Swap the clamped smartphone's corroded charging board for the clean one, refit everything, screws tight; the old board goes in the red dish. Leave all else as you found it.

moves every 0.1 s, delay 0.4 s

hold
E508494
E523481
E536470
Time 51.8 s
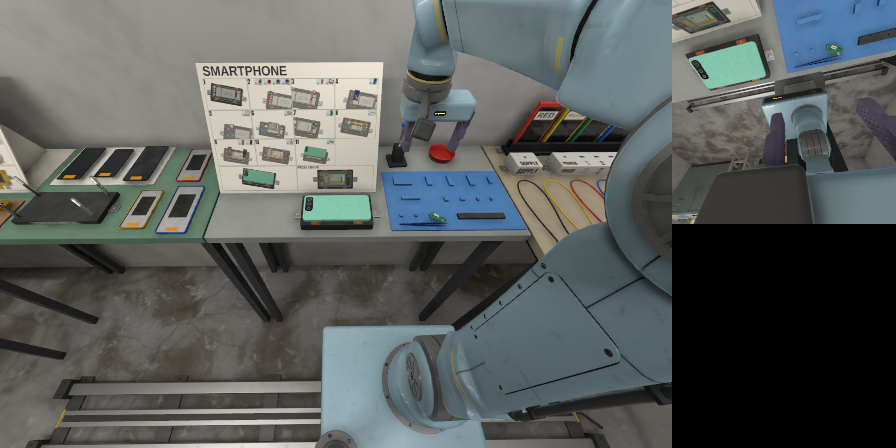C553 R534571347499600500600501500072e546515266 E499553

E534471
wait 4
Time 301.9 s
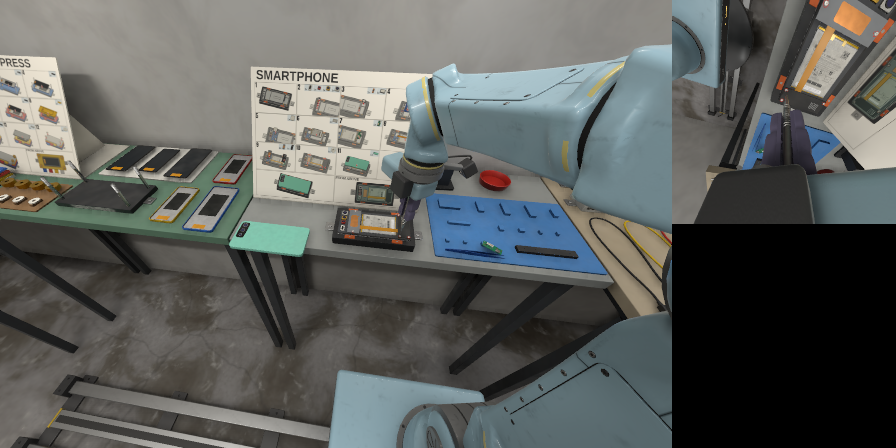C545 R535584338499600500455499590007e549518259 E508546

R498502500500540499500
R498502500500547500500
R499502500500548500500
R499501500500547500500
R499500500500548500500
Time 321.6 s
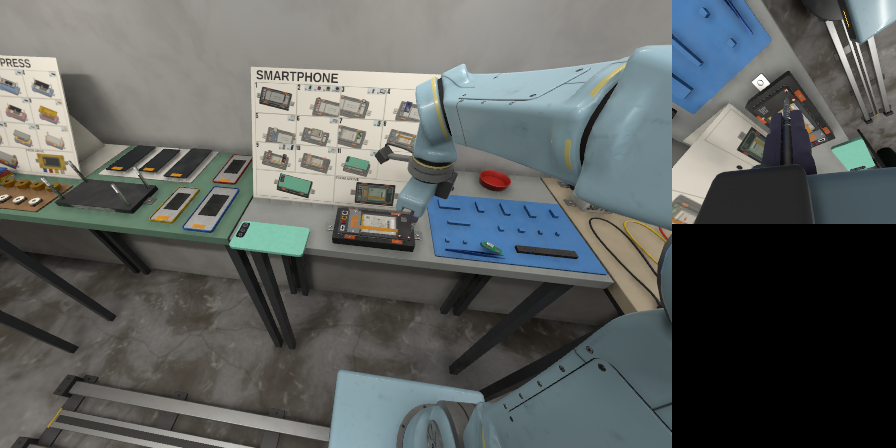C545 R539585338501600500445500416007e549518260 E508546

hold
R500499500500499500500
R499502500500495500500
R499503500500490500500
R500504500500486500500
R500504500500481500500
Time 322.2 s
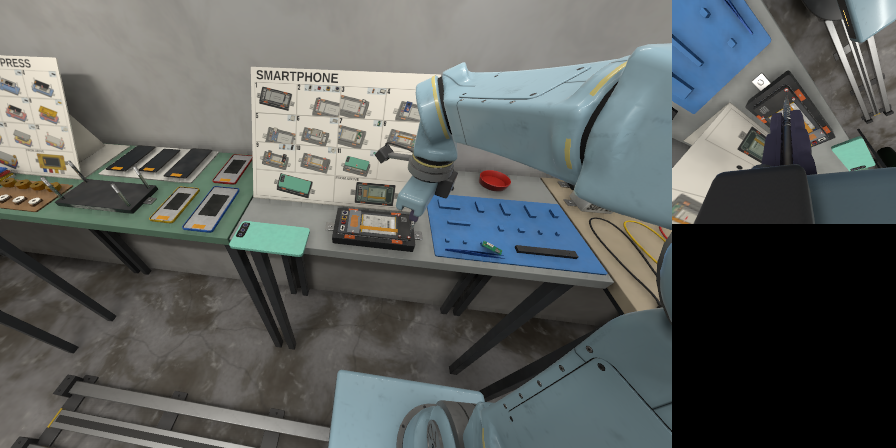C545 R539584339501600500445500416007e549518260 E508546

R499505501499469500500
R499505501499457500500
R499505501499452500500
R499505500500450500500
R499505499500450500500
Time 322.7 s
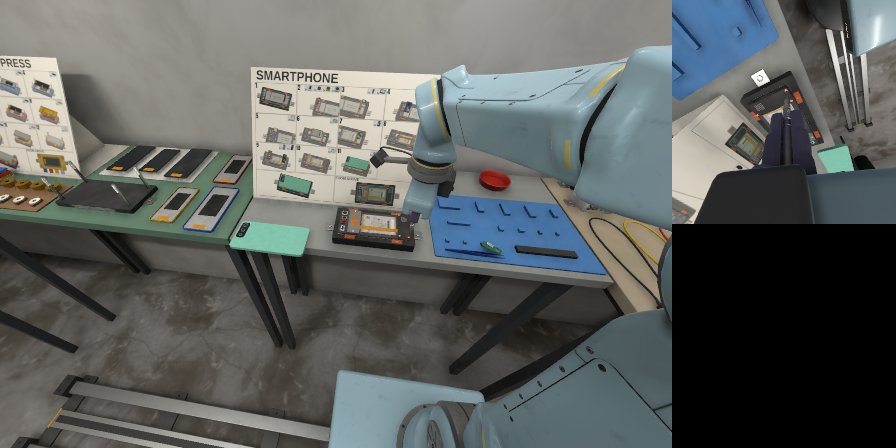C545 R539585339501600500470501405007e549518260 E508546

R499505499500451500500
R500505499500450500500
R500505499500450500500
R499505499500451499500
R500505499500451499500
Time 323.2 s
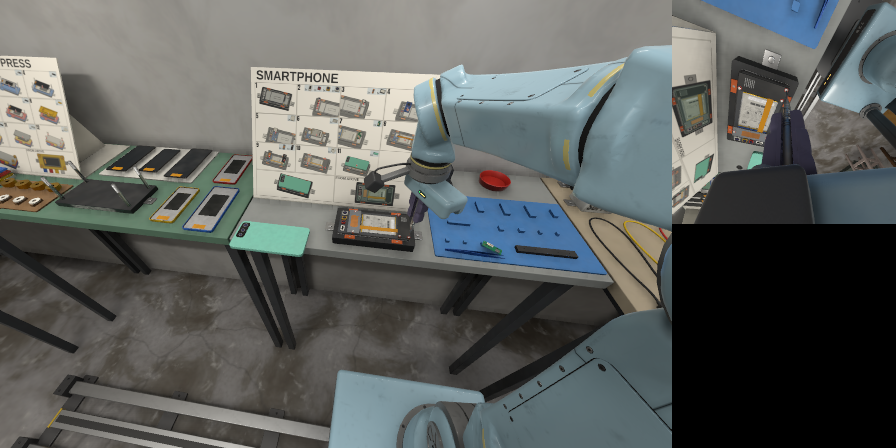C545 R538585339500600500549500413007e549518259 E508546

R501505499500451500500
R501505499500450500500
R500505499500451499500
R501505499500452500500
R501505500499453500500
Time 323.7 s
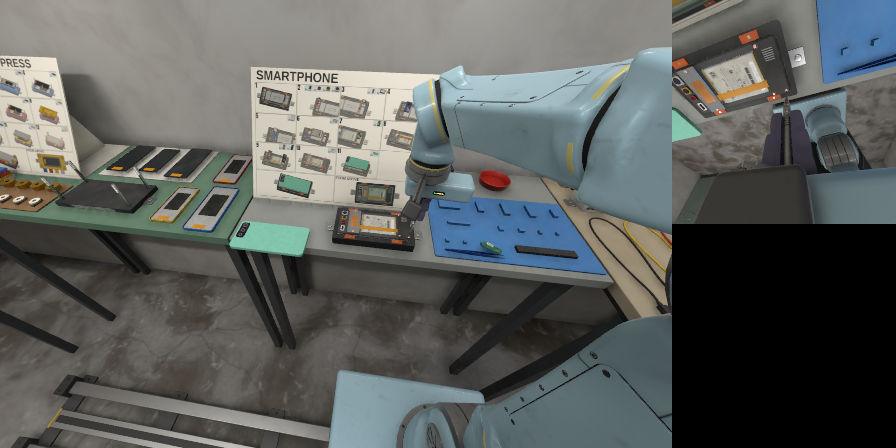C545 R538585338500600501600500497007e549518258 E508546

R502505500499452500500
R502505499500453500500
R502505500500452501500
R502505500499452500500
R502505501499452500500
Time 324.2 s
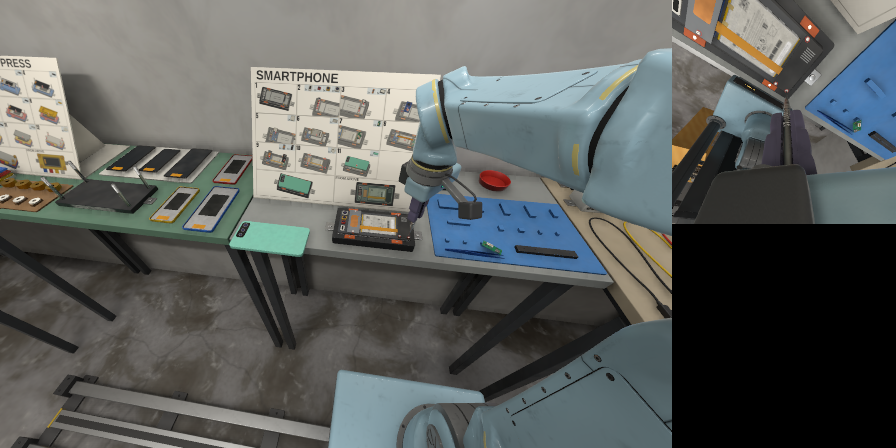C545 R538585337500600500570500571007e549518258 E508546

R502505500500453500500
R502505500500453500500
R501505501499452500500
R501502501499463500500
R500497501499483500500
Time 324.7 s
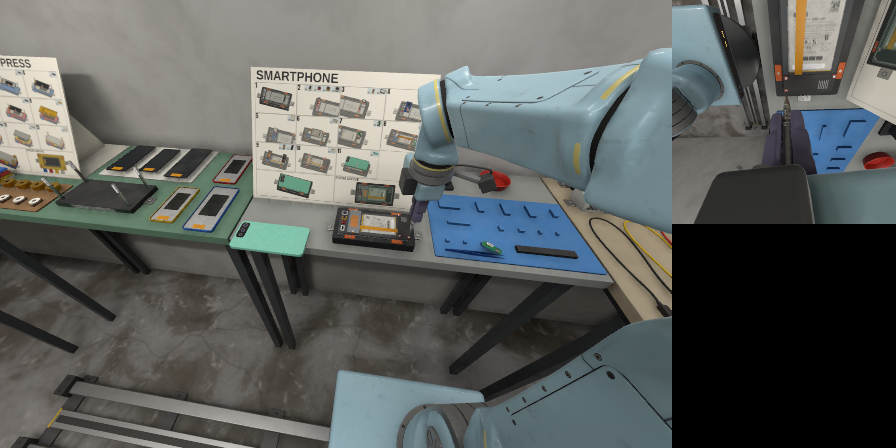C545 R539585337499600500488500599007e550518258 E508546

R500495500
hold
hold
hold
R500501500500520500500
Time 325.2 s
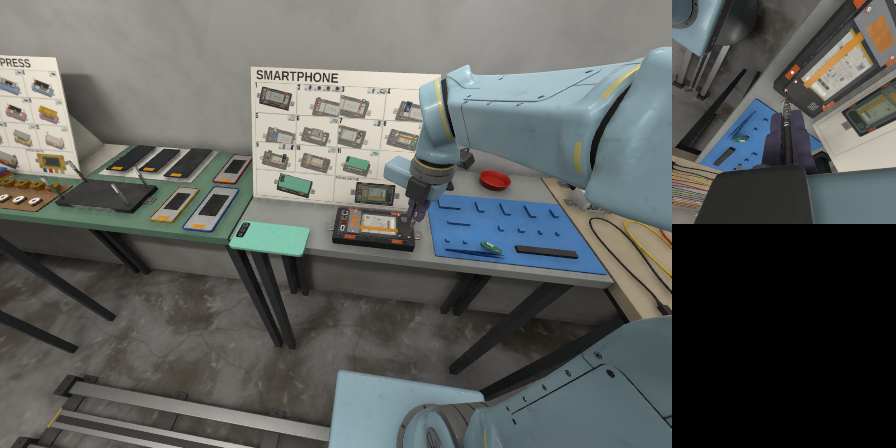C545 R540584337500600499428500569007e550518258 E508546

R499502500500540500500
R499502499501546500500
R499501499501546500500
R499500499500546500500
R499500500500547500500
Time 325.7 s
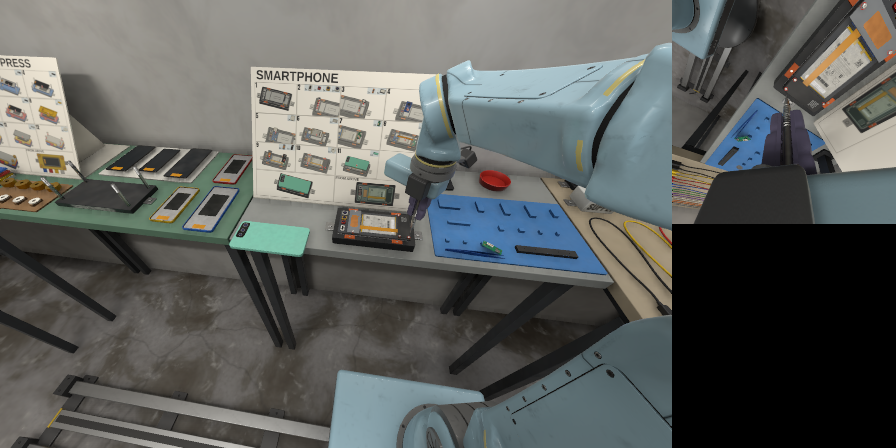C545 R540584337500600499437500578007e550518258 E508546

R498500500500547499500
R498500500500546499500
R499500501500546500500
R499500501501548500500
R499500501500547500500
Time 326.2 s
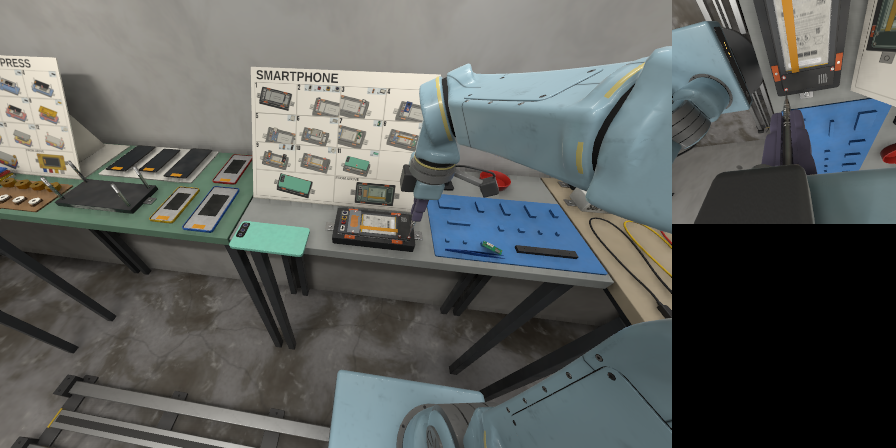C545 R539584337499600500529500596007e550518258 E508546

R500500501500547500500
R500500502500548500500
R499500502500548499500
R499500502500549499500
R500500501500550500500
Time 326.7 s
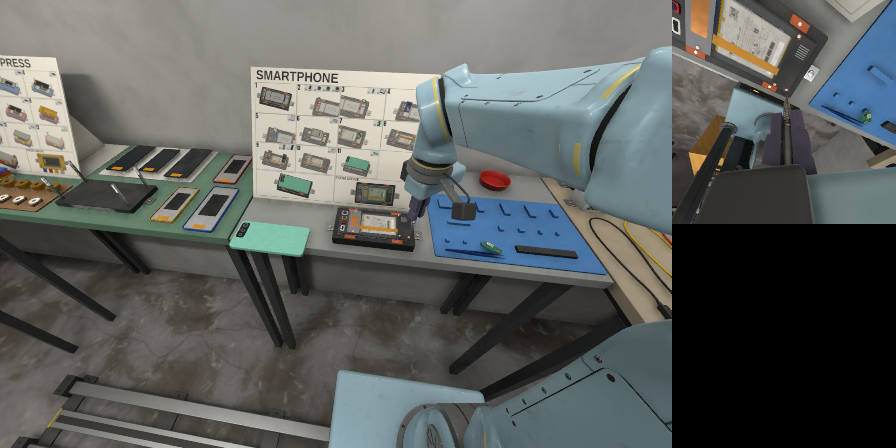C545 R538584337499600501589500546007e549518258 E508546

R501500501500550500500
R501501501500549500500
R501501501500549500500
R501500500501549500500
R501500501501550500500
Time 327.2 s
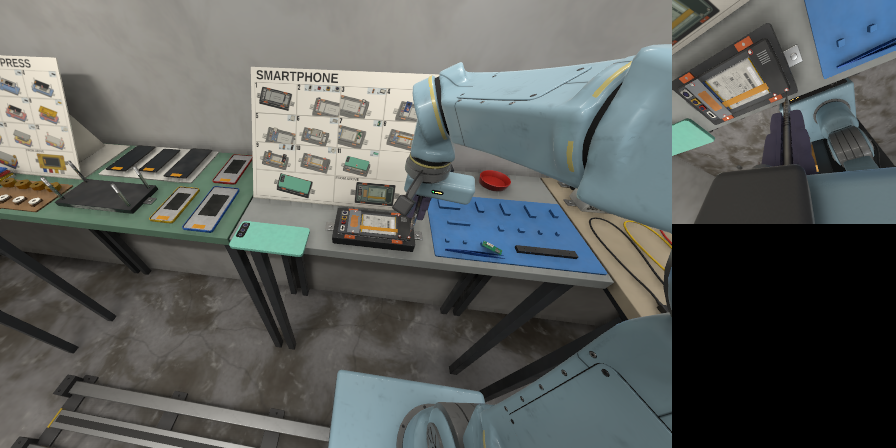C545 R538584338501600500585500448007e549518259 E508546

R501500501500549500500
R502500501500549500500
R502500499501549500500
R501500499501539500500
R500502500500516500500
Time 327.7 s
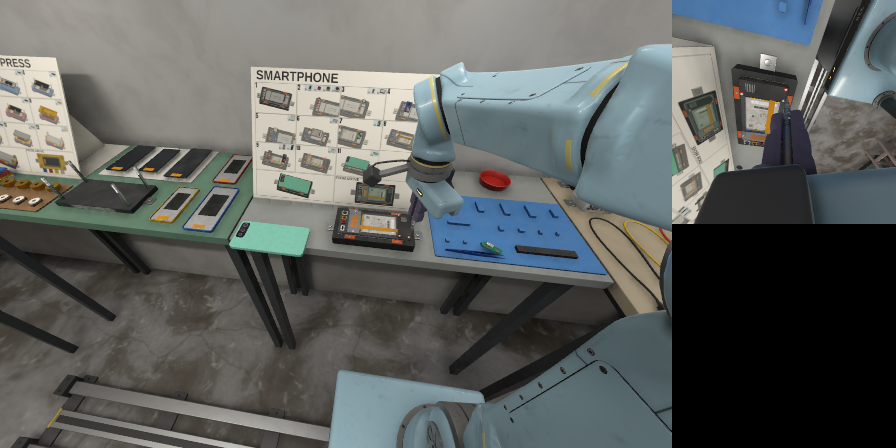C545 R539584339501600500508500400007e549518260 E508546

R500504500500495501500
R500505500500485501500
R499505500500478500500
R499505500499465499500
R499505500499454500500
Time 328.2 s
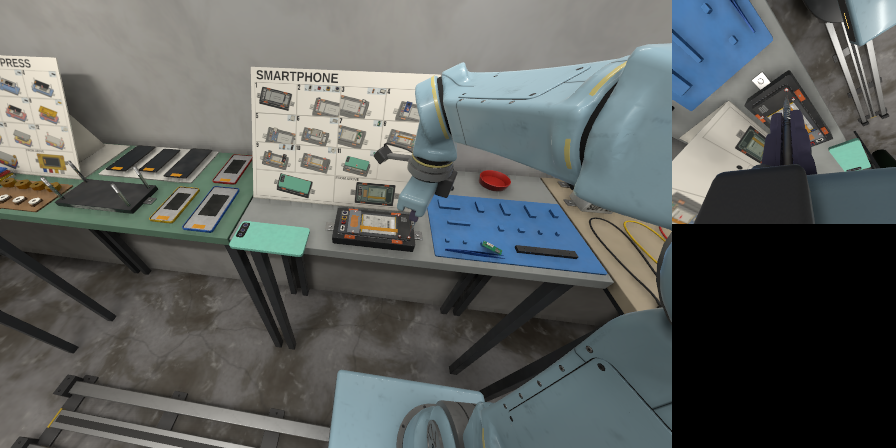C545 R539585339501600500449500414007e549518260 E508546

R499505500499451500500
R499505499500450500500
R499505499500451500500
R499505500499451499500
R499505499499451499500
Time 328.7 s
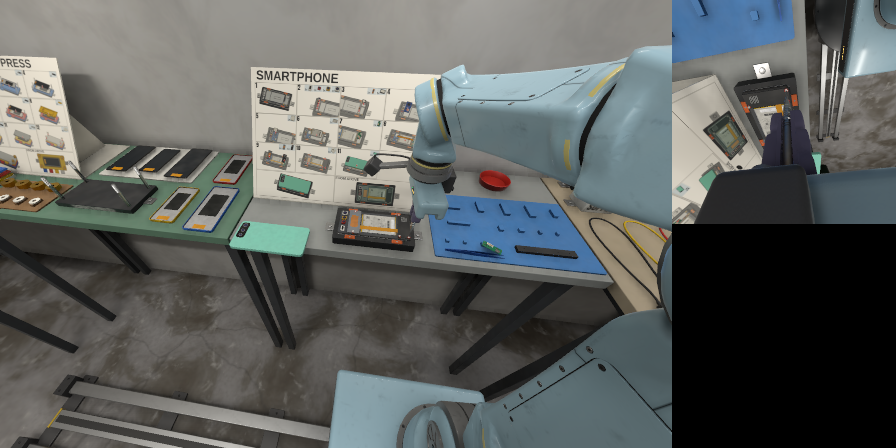C545 R539585339500600500499500400007e549518260 E508546

R500505499500450500500
R500505499500451500500
R499505499499450499500
R500505499500451500500
R500505499500450500500
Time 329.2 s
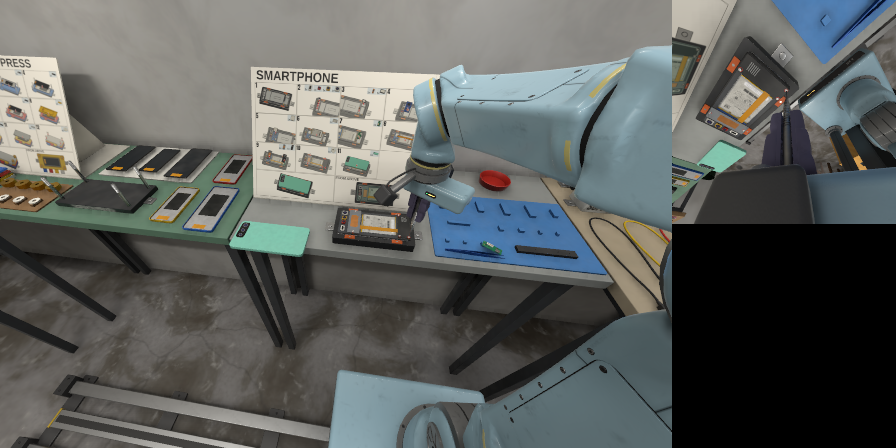C545 R538585338500600501585501447007e549518259 E508546

R501505499500450500500
R501505499500450500500
R502505499500450501500
R501505499500450500500
R501505500500450500500
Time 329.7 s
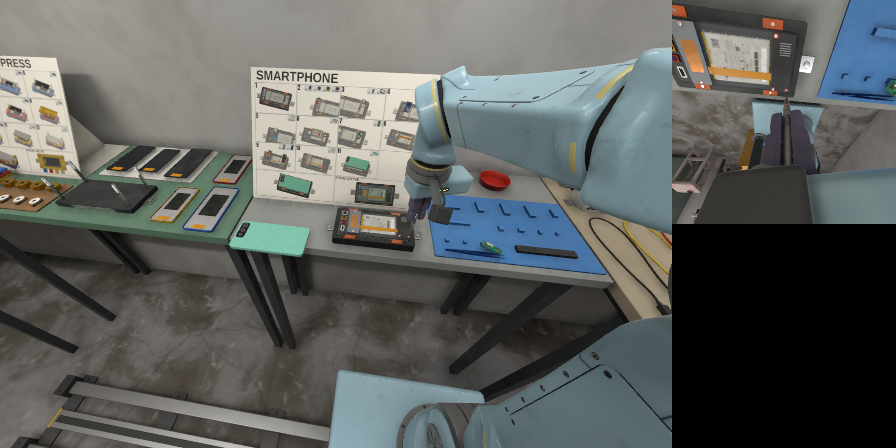C545 R538585338500600501593500537007e549518258 E508546

R501505500499451500500
R501505500499450500500
R502505500500450501500
R502505500500450501500
R501505501499451500500
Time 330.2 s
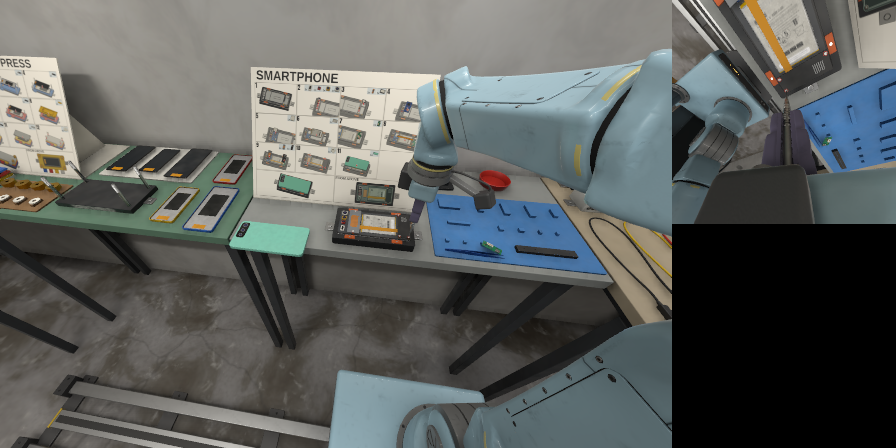C545 R539585337499600500527500596007e550518258 E508546

R501503502499458500500
R501498501500477501500
R500495500
R500495500
hold
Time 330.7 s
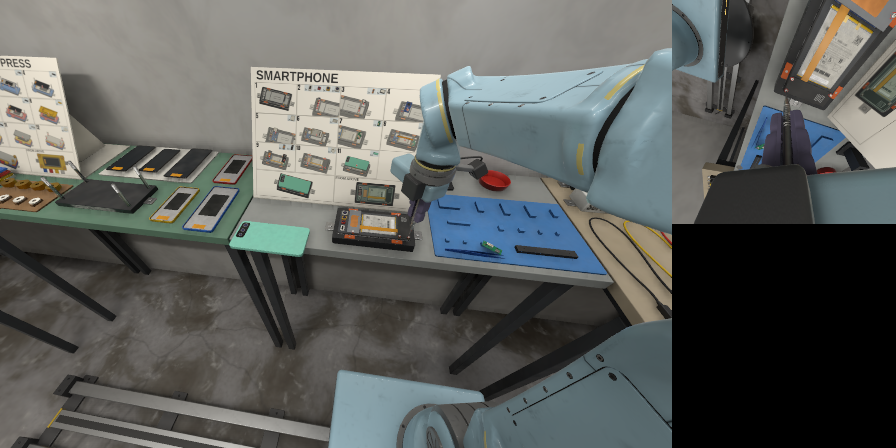C545 R540585337500600500440500580007e550518259 E508546

hold
R499501499500520499500
R499503499500541499500
R499502499500548500500
R499501499500547500500
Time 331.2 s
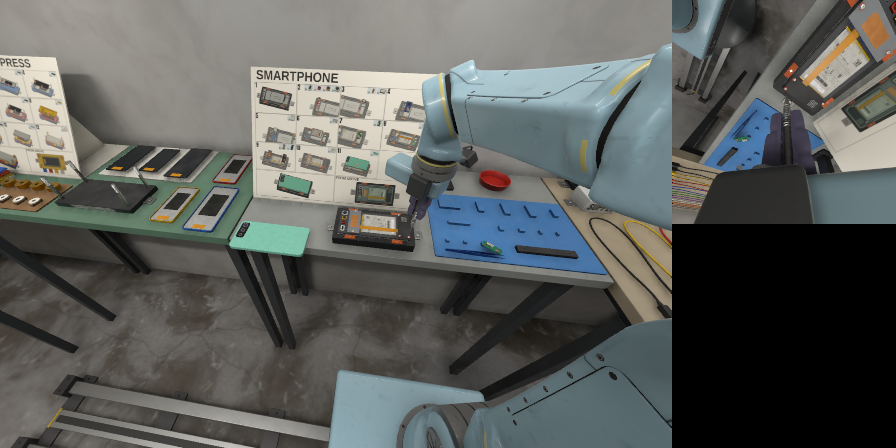C545 R540583337499600500430499572007e550518258 E508546

R499500500500547500500
R499500500500548500500
R498500500500548500500
R498500501500548499500
R498500501500547499500
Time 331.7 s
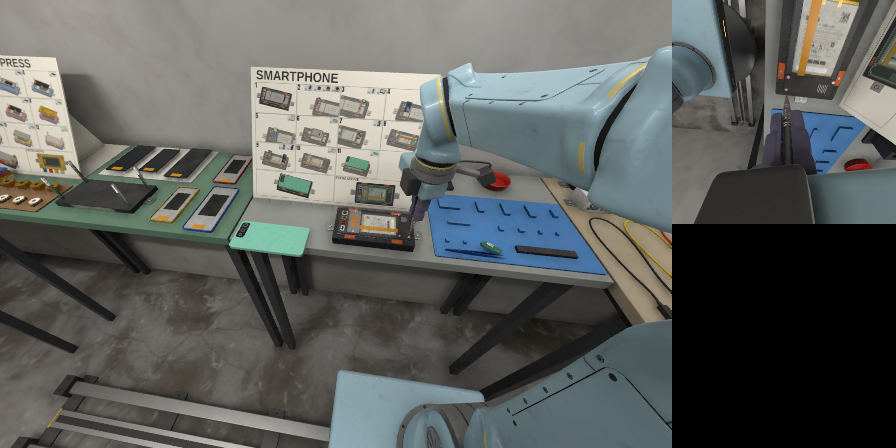C545 R539584337499600500499500600007e550518258 E508546

R499500501500547500500
R499500501500548500500
R500501502500547500500
R500500502500547500500
R500500501500548500500
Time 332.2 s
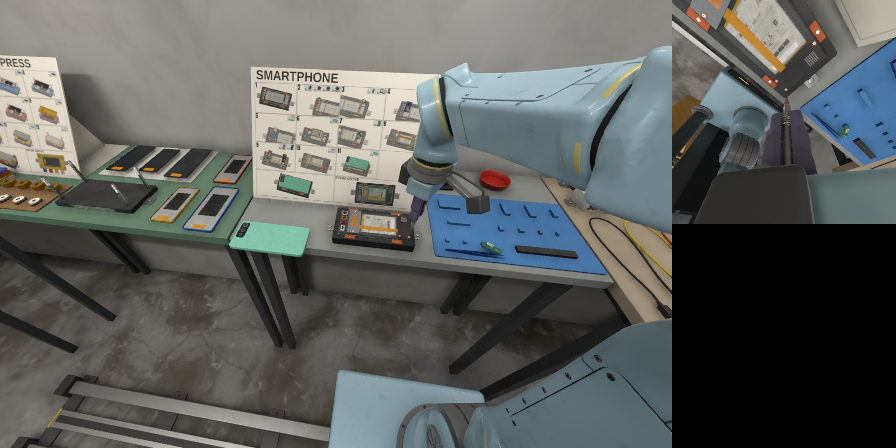C545 R538584337500600500578500562007e549518258 E508546

R499500501500548499500
R500500502500547499500
R501500502500548500500
R501501501500549500500
R501500500501550500500
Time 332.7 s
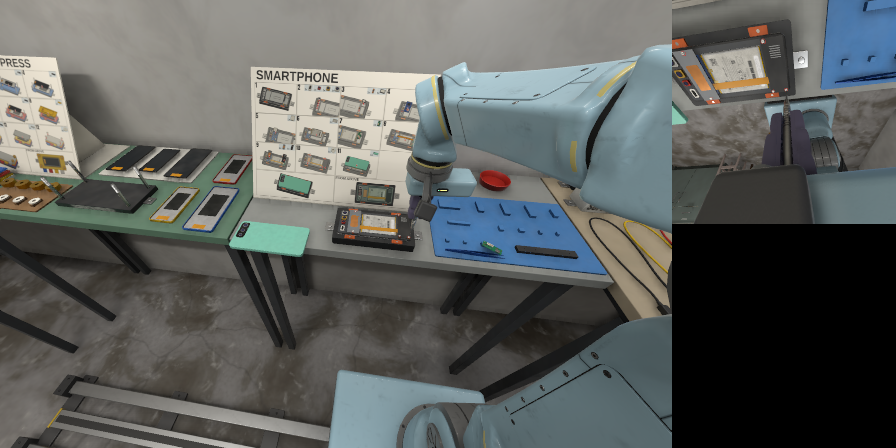C545 R538584338500600501599500485007e549518258 E508546

R501500500501550500500
R501500501500549500500
R501501501500549500500
R502500500500550500500
R502499499501550500500
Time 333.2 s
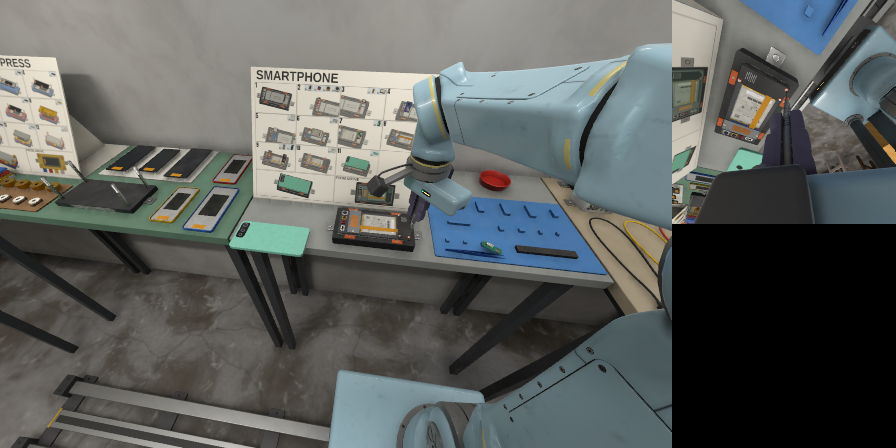C545 R539584338501600501539500408007e549518259 E508546

R501500499501550500500
R501501499500546500500
R501502500
R500504501500500500500
R499504500501487500500
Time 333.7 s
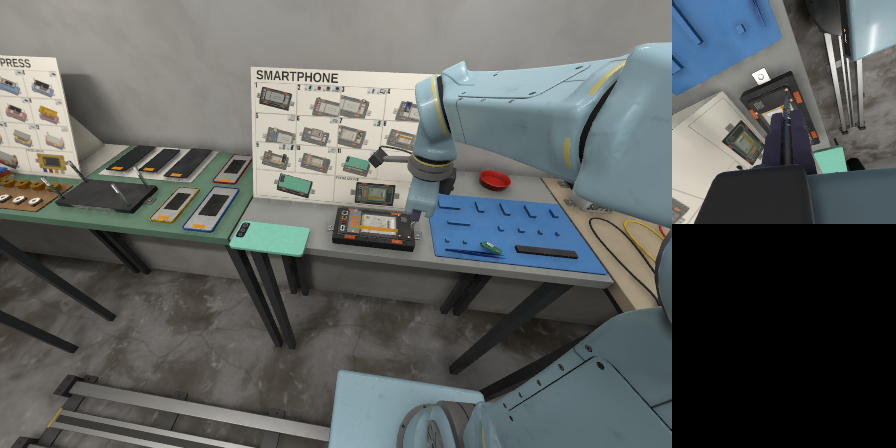C545 R539584339501600500457500410007e549518260 E508546

R499505500500481500500
R499505500500469500500
R499505501499457501500
R498505501499451500500
R498505501499450500500
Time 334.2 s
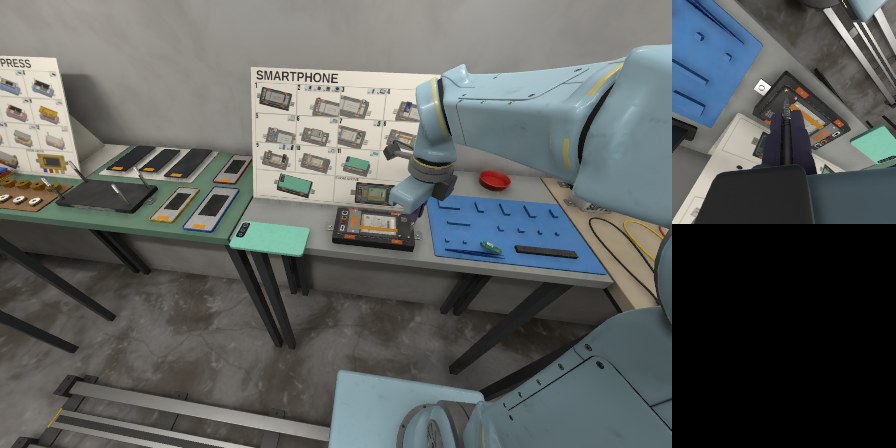C545 R539585339501600500433500425007e549518260 E508546

R498505499500450500500
R498505499500451500500
R499505500499451500500
R499505500498450500500
R499505499499450500500
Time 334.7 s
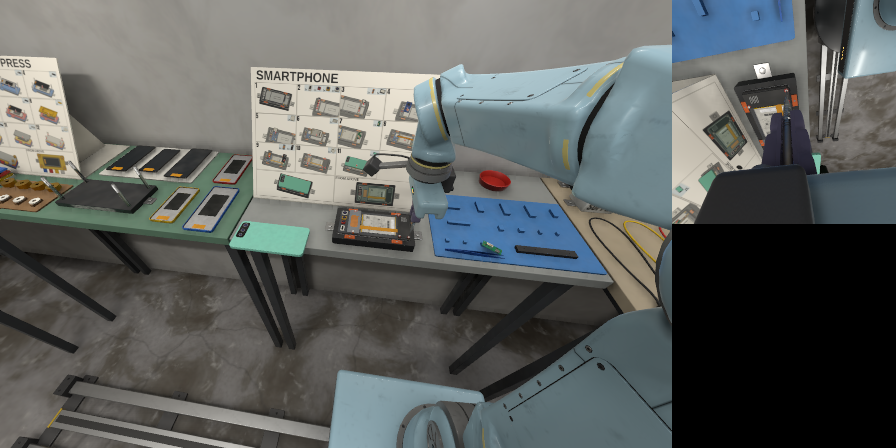C545 R539585339501600500500500400007e549518260 E508546

R499505499500451500500
R499505498500450500500
R500505498500450500500
R500505498500450500500
R500505499499450500500
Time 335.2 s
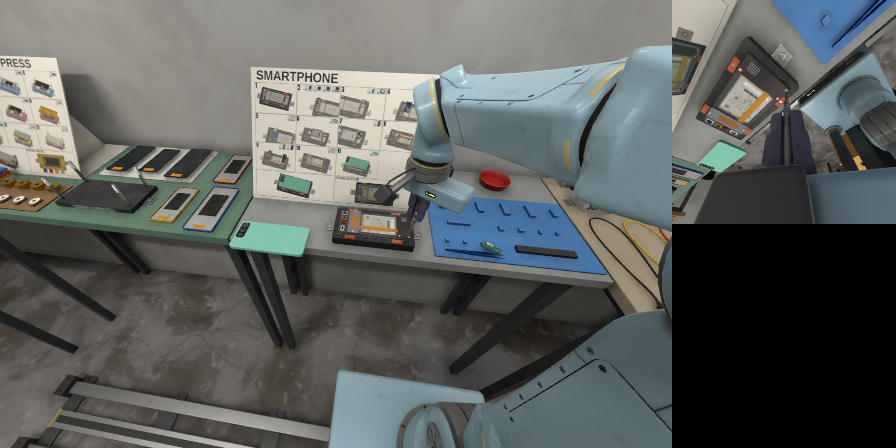C545 R538585338500600500580500440007e549518259 E508546

R501505499499450500500
R501505499499451500500
R501505499500451500500
R501505499500451500500
R502505499500451501500
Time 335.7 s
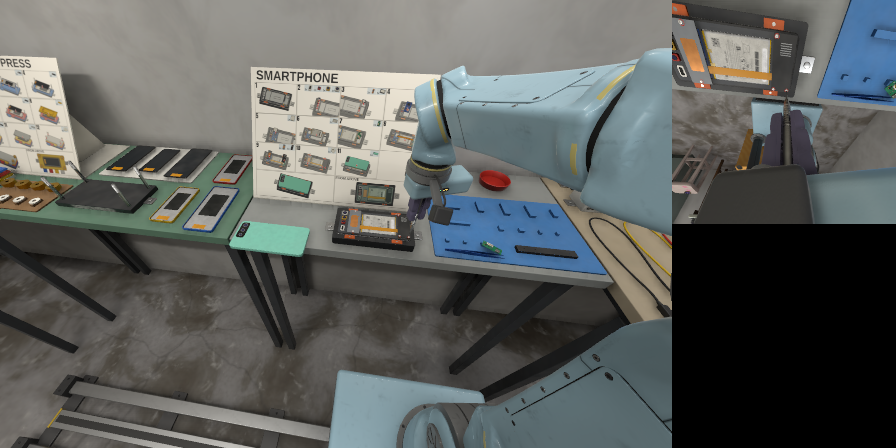C545 R538585338500600501596500528007e549518258 E508546

R502505500499450501500
R501505500499450500500
R502505500500450500500
R501505500500450500500
R501504501499454500500
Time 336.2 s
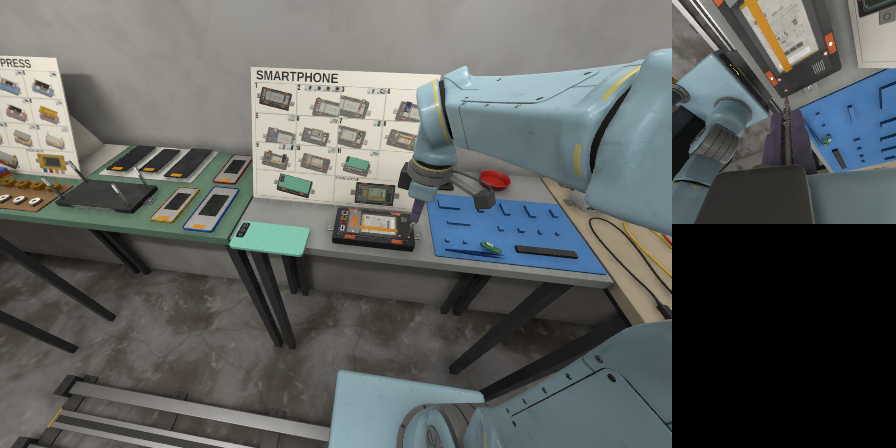C545 R539585337499600501527500596007e550518258 E508546

R501500501499471500500
R501496500500489501500
R501495499
hold
hold
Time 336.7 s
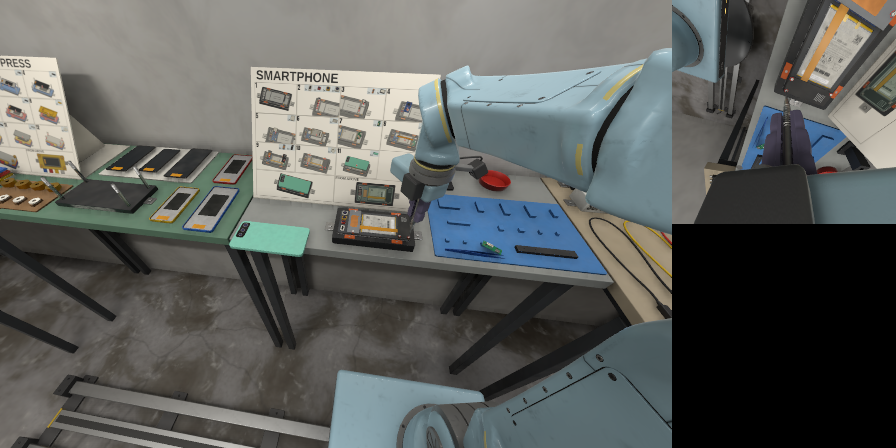C545 R539585337500600500448500586007e550518258 E508546

hold
R499501500500520499500
R498502500500540499500
R498502500500548500500
R498501500500548500500
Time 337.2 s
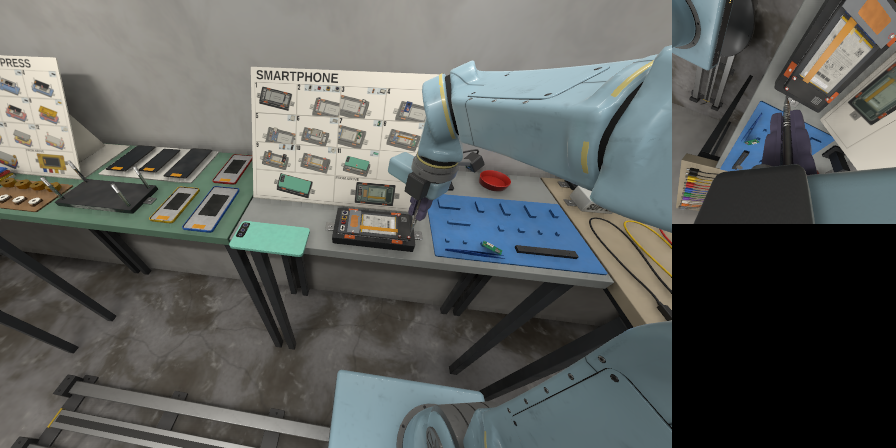C545 R540584337499600500440499580007e550518257 E508546

R499500500500547500500
R499500501500548500500
R499500500501547500500
R498500501500548499500
R498500501500548499500
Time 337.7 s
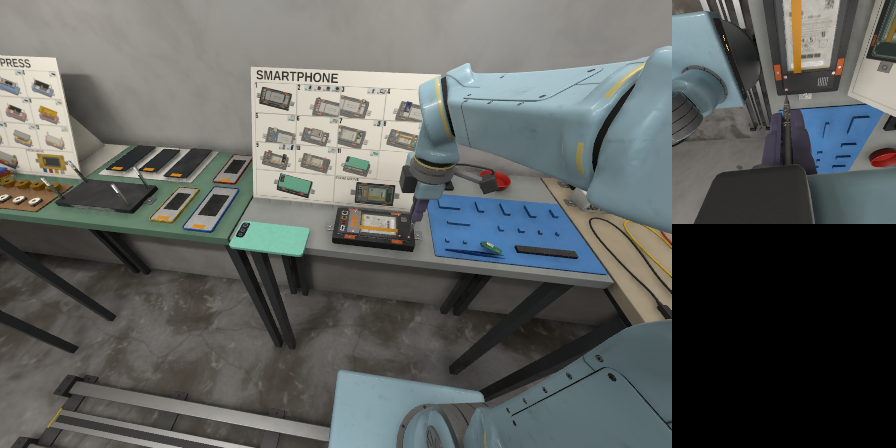C545 R539584337499600500521500598007e550518258 E508546

R499501502500547500500
R499500500501548500500
R500500502500547500500
R500500502500547500500
R500500502500548500500
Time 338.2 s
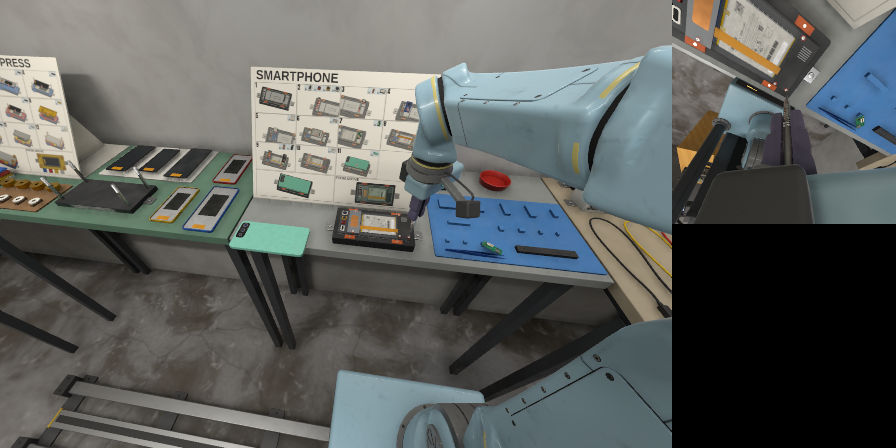C545 R538584337500600500585500552007e549518258 E508546

R500500501500548500500
R501500501500548500500
R501500501500548500500
R501500501500548500500
R501501501500550500500
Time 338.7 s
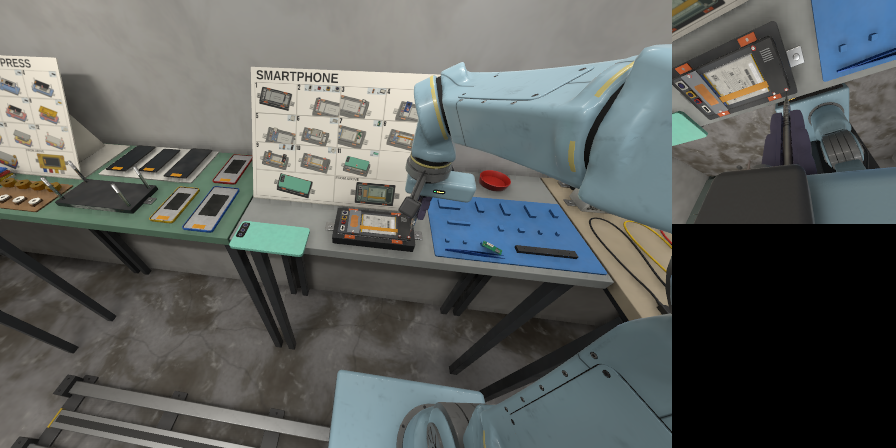C545 R538584338500600501594500465007e549518259 E508546

R501500501500550500500
R501500501500550500500
R502500500500549500500
R502500499501550500500
R502500499501550500500
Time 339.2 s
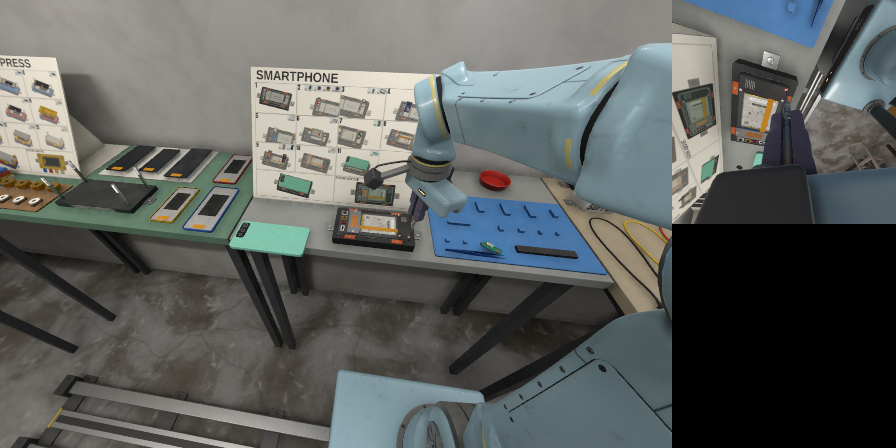C545 R539584339501600500518500402007e549518260 E508546

R501500499500549500500
R501501499500545500500
R500502500
R500503500500501500500
R500504500500488500500
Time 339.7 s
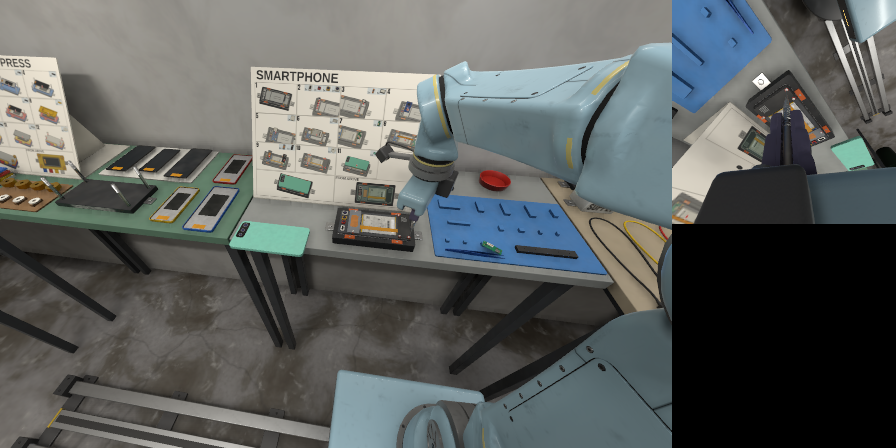C545 R540584338500600499431500428007e549518260 E508546

R500505500500481500500
R500505500500469500500
R499505501499457500500
R498505501499451499500
R498505501499450499500
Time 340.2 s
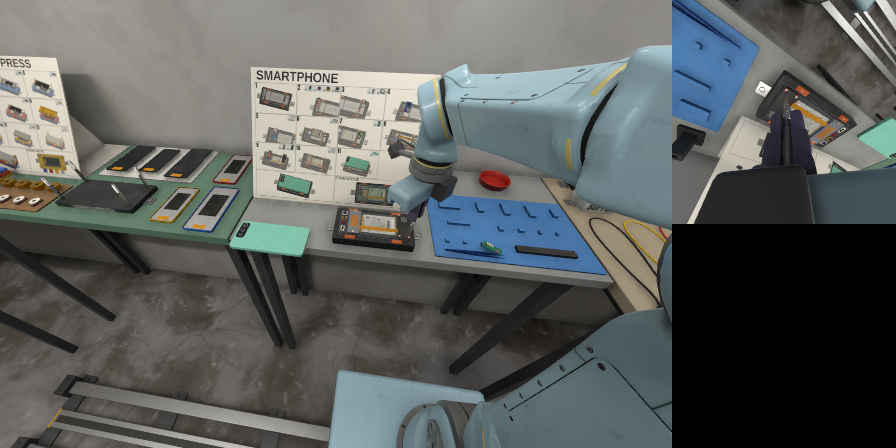C545 R540585339500600500427500431007e549518260 E508546

R499505500500451500500
R499505499500451500500
R499505499500450500500
R499505500499450499500
R499505500499450499500
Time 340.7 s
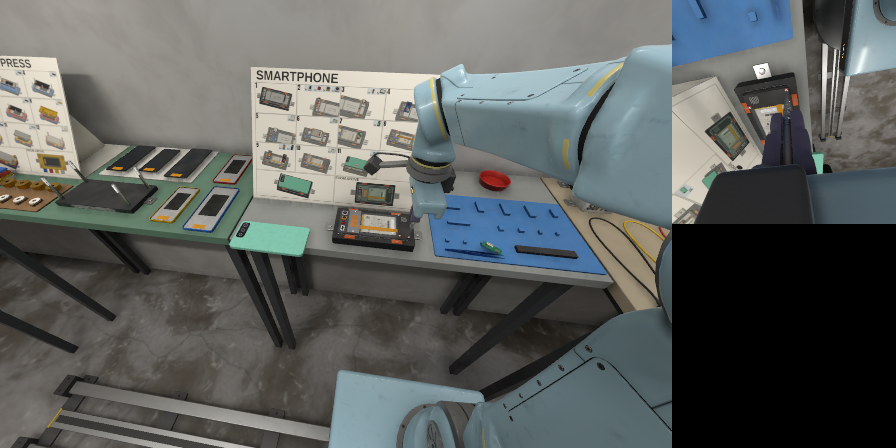C545 R539585339500600500506500400007e549518260 E508546

R499505500499451500500
R499505499500450500500
R500505499500451500500
R500505499500450500500
R500505499500451500500
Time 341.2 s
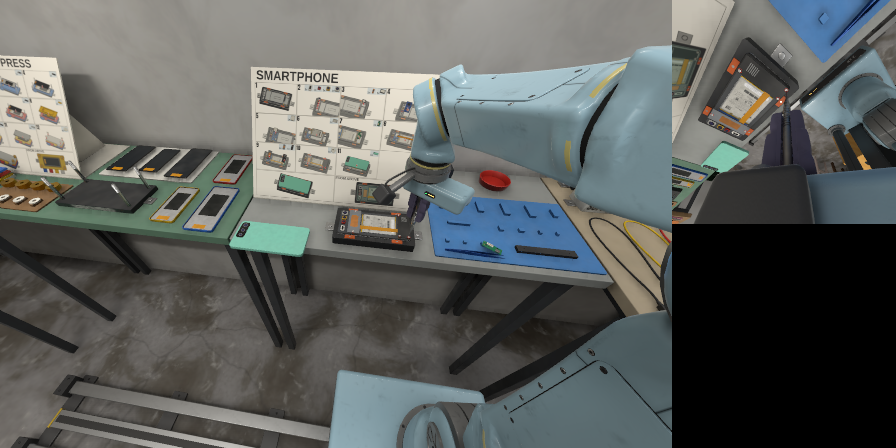C545 R538585338500600500584500445007e549518259 E508546

R500505499500450500500
R501505499500450500500
R501505499500450500500
R502505499500451501500
R502505500499451501500
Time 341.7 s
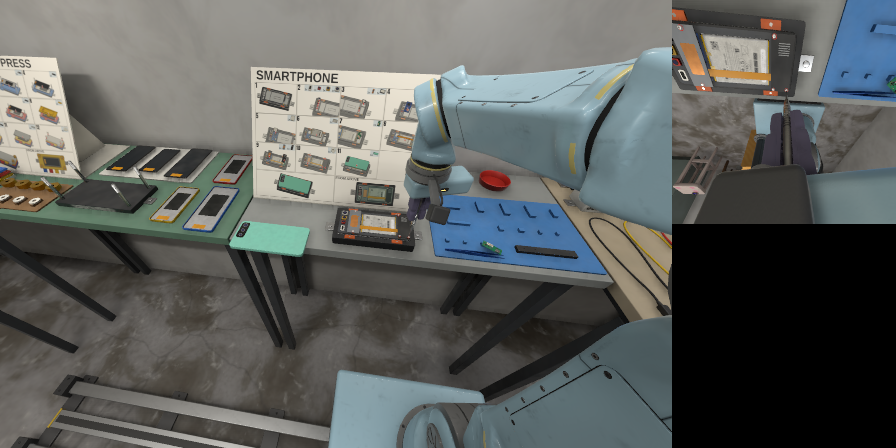C545 R538585338500600501594500534007e549518258 E508546

R501505500499450500500
R501505500500451500500
R502505500500451501500
R502505500500451501500
R501504500500454500500
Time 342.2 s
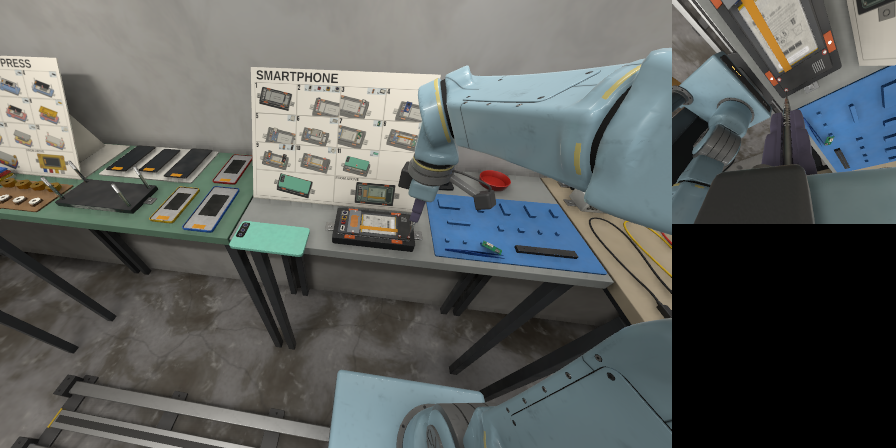C545 R539585337499600500529500596007e550518258 E508546

R500500501499471500500
R500495500499489500500
R500494500
hold
hold
